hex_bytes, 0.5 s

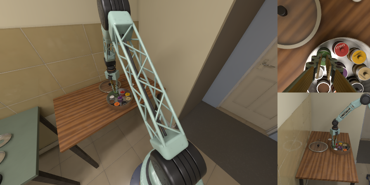R -266 677 827, 0 100 0, 95 0 -30, 15. Base. Camera 769, 0 66 76, 100 0 0

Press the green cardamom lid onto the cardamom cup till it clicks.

8037FF931800800800FFF800800800
